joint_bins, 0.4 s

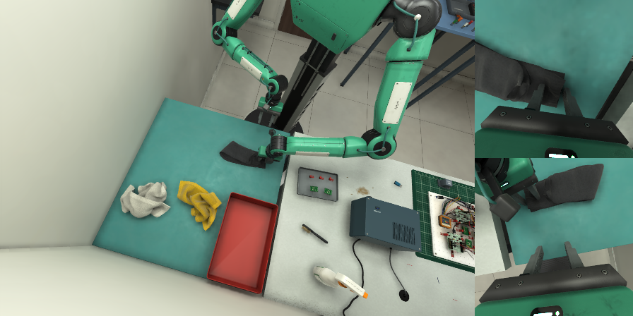R joints 31 19 -83 110 17 -83 59, 372 44 110, 28 18 -94, 44 -90 -4, 45. L joints 32 34 -69 89 -134 69 -93, 485 166 15, 1 -10 -99, -57 81 -9, 39. Torso joints 883. Base. Camera 930 271 1020, -32 -19 -93, -69 71 10

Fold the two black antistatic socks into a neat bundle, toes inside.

128 128 128 128 128 128 128 104 129 126 128 126 128 129 128 46 128 128 128 128
